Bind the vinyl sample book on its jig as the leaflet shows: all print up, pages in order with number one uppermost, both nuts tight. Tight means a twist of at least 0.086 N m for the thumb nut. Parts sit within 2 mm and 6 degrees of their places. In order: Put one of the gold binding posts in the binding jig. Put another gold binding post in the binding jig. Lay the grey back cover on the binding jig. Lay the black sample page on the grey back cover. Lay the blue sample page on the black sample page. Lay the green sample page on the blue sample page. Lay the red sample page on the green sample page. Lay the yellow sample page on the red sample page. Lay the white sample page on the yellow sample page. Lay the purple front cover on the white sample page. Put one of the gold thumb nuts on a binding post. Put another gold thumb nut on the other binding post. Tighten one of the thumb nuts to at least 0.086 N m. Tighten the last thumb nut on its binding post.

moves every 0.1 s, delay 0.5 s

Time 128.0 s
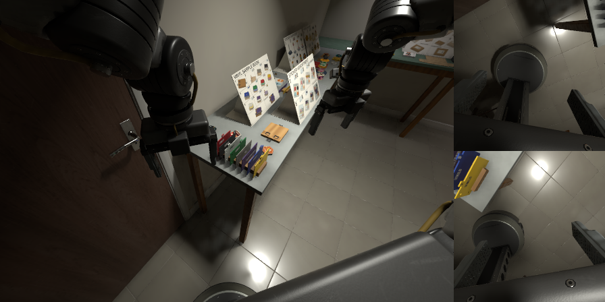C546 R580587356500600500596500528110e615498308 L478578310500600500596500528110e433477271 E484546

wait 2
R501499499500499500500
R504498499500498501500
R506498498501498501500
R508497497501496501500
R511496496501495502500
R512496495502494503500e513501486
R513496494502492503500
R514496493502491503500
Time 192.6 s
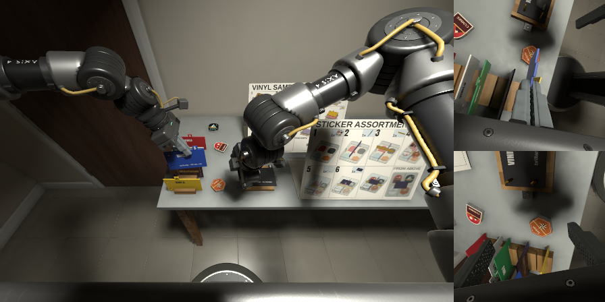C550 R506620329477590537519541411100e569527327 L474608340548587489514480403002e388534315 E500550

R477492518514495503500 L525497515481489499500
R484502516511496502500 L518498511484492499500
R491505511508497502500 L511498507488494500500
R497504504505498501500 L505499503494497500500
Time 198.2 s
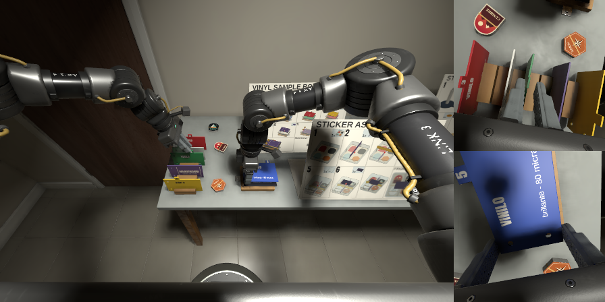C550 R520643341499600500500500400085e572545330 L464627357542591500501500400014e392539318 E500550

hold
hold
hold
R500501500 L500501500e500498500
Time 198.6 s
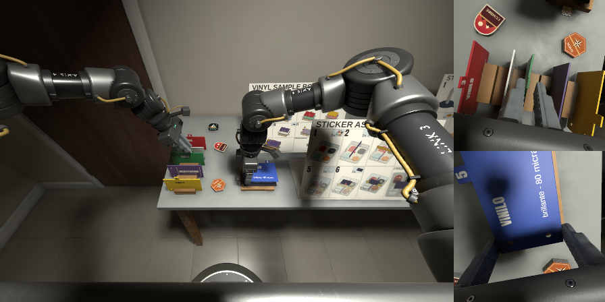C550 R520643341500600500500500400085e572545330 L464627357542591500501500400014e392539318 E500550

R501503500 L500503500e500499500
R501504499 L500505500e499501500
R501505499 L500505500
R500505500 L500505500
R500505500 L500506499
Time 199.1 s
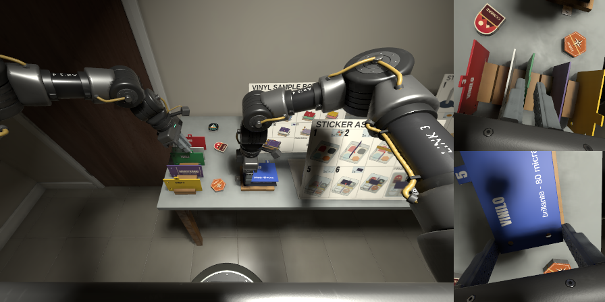C550 R520644341500600500500500400085e572545330 L464627357542591500501500400014e392539318 E500550

R500505500 L500505499
R500505500 L500505500
R500505500 L500505500
R500505500 L501505500
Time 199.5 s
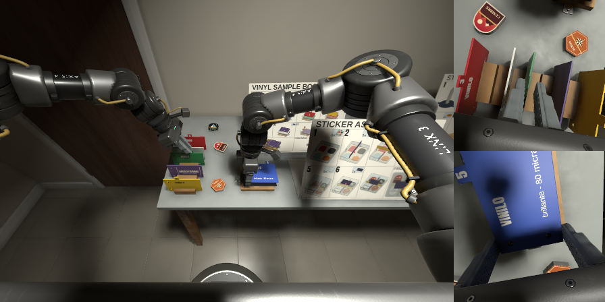C550 R520646341500600500500500400085e572547330 L464629357542591500501500400014e392540318 E500550

R500505500 L500505500
R500505500 L500505500
R500504500500500500515 L500505500
L500505500
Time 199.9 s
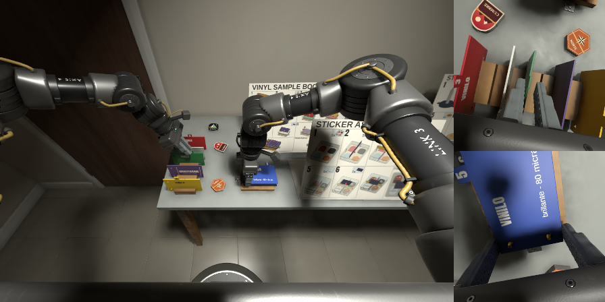C550 R520648341500600500500500400085e572548330 L464631357542591500501500400014e392541318 E500550

R500500499 L500505500
L500505499
L500504499
hold
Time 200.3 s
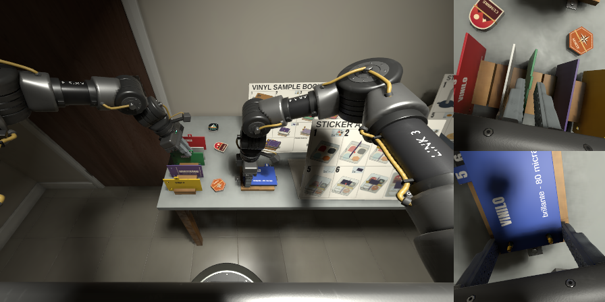C550 R520650341500600500500500400085e571550330 L464634357542591500501500400014e392543319 E500550

hold
L500500500501500500486
hold
hold
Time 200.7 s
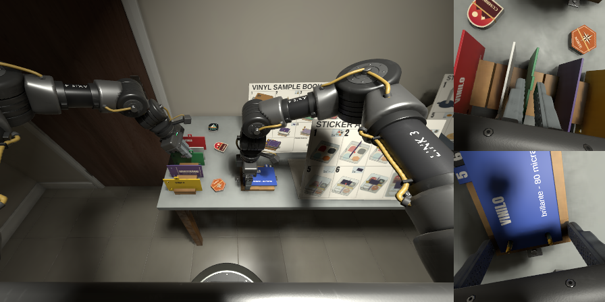C550 R520650341500600500500500400100e571550330 L464636357542591500501500400014e392545319 E500550

hold
hold
hold
hold
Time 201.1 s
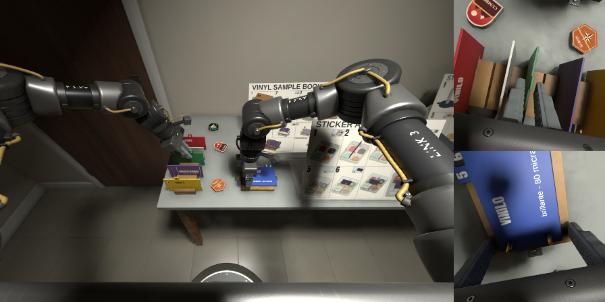C550 R520650341500600500500500400100e571550330 L464636357542591501501500400012e392545319 E500550

R500495501502498502500 L500496500
R499490501505496504500 L500491500
R494483500509495505500 L501483499
R489476498511494506500 L501477499
R483471497512493506500 L500470499e498480496
R478468496512493506500 L500466500499499499500e498477495
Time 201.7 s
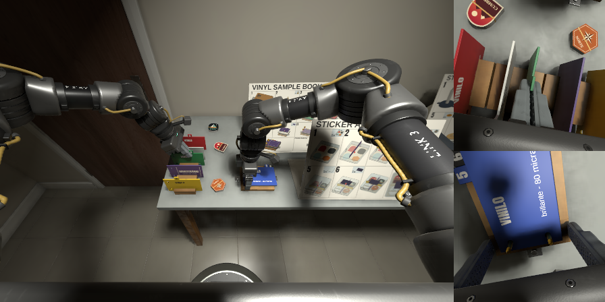C550 R520650341500600501501501400100e572550330 L464636357542591501501501400002e392545319 E500550

R476466494512493505500 L504464500495497498500
R476466494512493505500 L509464498491494497500
R476466495513493505500 L518469498487491496500
R476466495513493504500e482472495 L527475499483488495500
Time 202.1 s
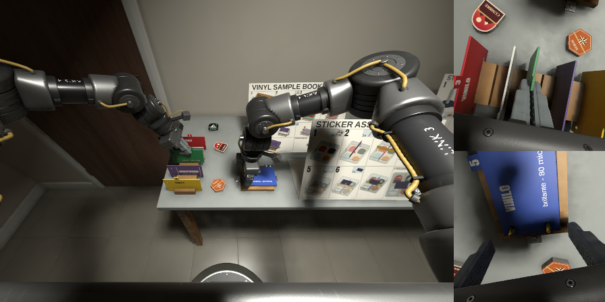C550 R517642341491599514508515401100e576543329 L464628357542591501501501400002e391539317 E500550

R477465494513493504500e481473494 L535484498481487495500
R477465494513494504500e480475493 L538491498481488496500
R477466494513494504500e478475492 L538495498481488496500
R477468495513494503500 L537496498480488497500
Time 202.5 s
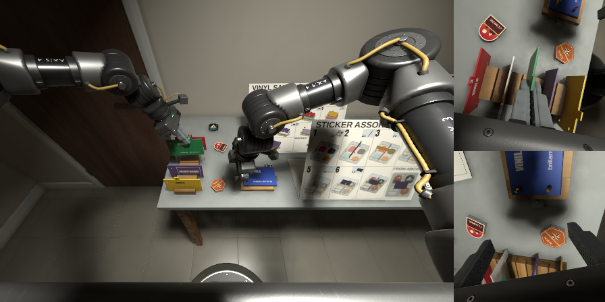C550 R506627339481593530517534407100e572534328 L467613357545589496508492401002e393532317 E500550

R477478501513495503500 L531496498480489498500
R479489508513495503500 L526496498480490498500
R486499510511496502500 L519497499483492499500
R493504509509497502500 L512499500488494500500
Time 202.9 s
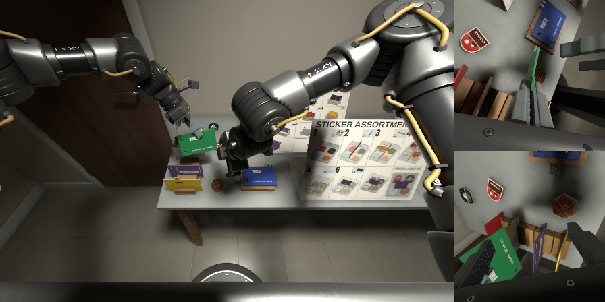C550 R496612336471584546523553418100e563522325 L482606356553582480524463410002e404535322 E500550

R497504505505498501500 L506499499494497500500
L502499499498499499500
R500499499 L500499499
L499500499500500500500
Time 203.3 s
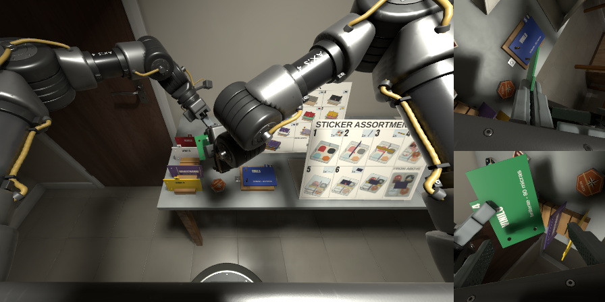C550 R487604338464572559526568432100e555520324 L495605355560572466536438430002e414541327 E500550

hold
hold
L501500501
hold
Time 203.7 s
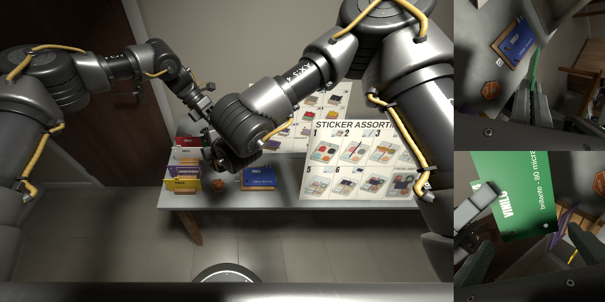C550 R485605339462568562527573437100e554522324 L497604355562569463538432438002e416543327 E500550

hold
hold
R499504504
R498509509501500501500
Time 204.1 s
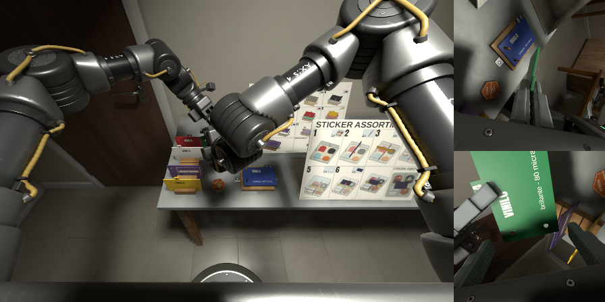C550 R485605339462568562527573437100e554522324 L497605355562569463538432438002e416543327 E500550

R497511510 L501500500
R496509508
R497505505
hold
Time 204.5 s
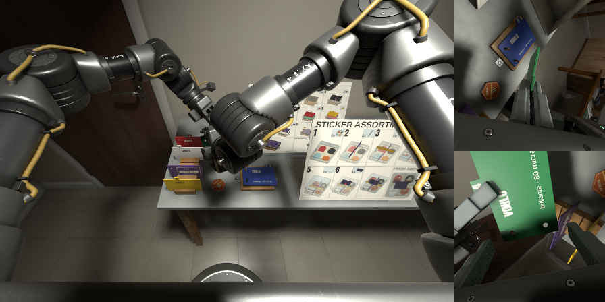C550 R485605340462568562527573437100e554522324 L497604355562569463538432437002e416543327 E500550

R500500499
R500500499500500500460
R500500500500500500460
R500500500500500500460
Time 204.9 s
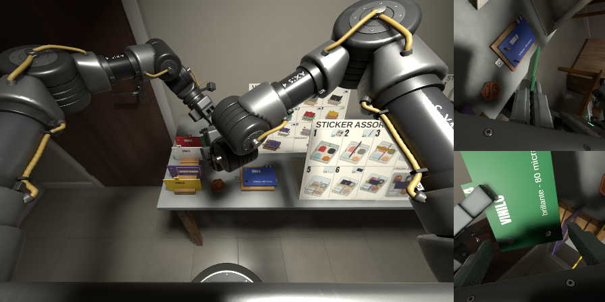C550 R484609344461567563526573437100e556528326 L497605355562569463538432438002e416543327 E500550

R500500499500500500460
R500500499500500500490
R500500500500500500490
R500500500500500500490
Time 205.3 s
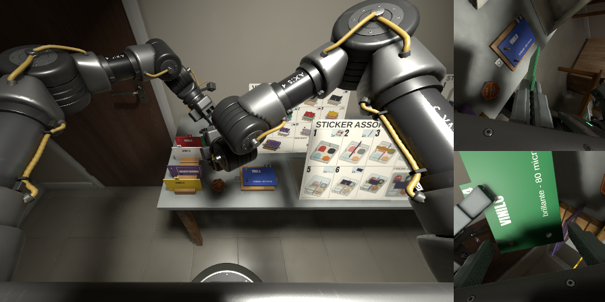C550 R484609344461567563526573437086e556528326 L497604355562569463538432437002e416543327 E500550

hold
hold
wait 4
R500499499
hold
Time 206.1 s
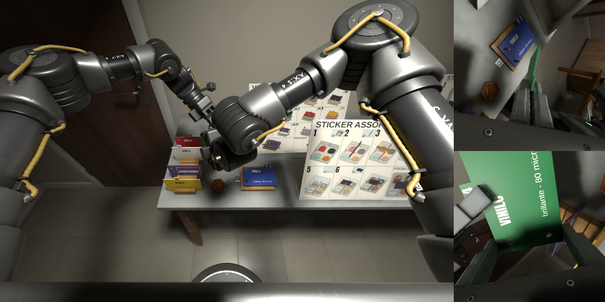C550 R484609344461567563526573437085e556528326 L497604355562569463538432438002e416543327 E500550

hold
hold
L500500500500500500512
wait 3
R501501500498501499500 L498497501
R505505499495502499500 L493492504
R510509499491504498500 L484488510
R515514499487505497500 L475488516
